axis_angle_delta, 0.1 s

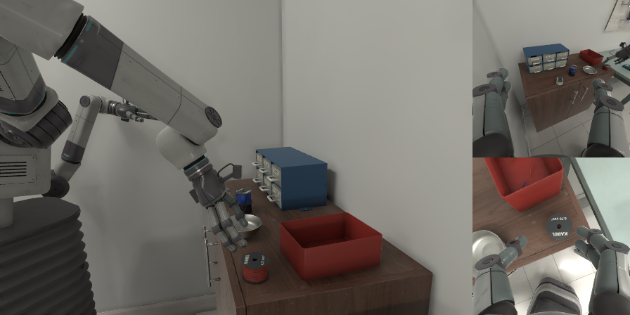R 274 -657 94, 22 -46 -86, -90 -43 0, 77, tips 0 -48 146, 12 47 147, -12 47 147. L 548 -36 318, 35 -90 -27, -93 -36 -1, 126, tips 0 75 145, 12 -74 147, -12 -74 147. Camera -167 -975 376, 79 57 -21, 57 -82 -5

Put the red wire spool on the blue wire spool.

right position: -1.7 -1.2 -0.1; rotation: -0.07 0.01 -1.00 1.5; gripper: 7.8; thumb: 0.0 0.0 0.0; index: 0.0 0.0 0.0; middle: 0.0 0.0 0.0
left position: 0.0 0.0 0.0; rotation: -0.62 -0.72 0.30 0.1
